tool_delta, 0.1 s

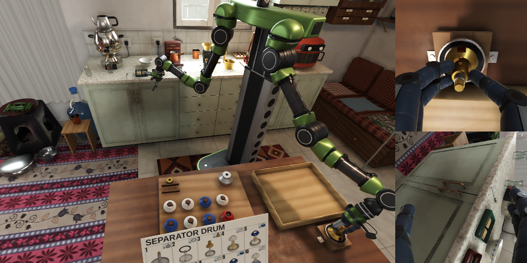R -359 750 1510, -74 62 26, -58 -79 20, 126, tips 0 -75 146, 12 74 147, -12 74 147. L 650 824 394, 4 100 4, -99 4 -14, 20, tips 0 19 145, 12 -17 147, -12 -17 147. Base. Camera 902, 4 64 77, 100 -6 0

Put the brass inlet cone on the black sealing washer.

R500500500500500500500i500500500m500500500 L495508471500500499517t500512500i500488500m500487500 B500500500
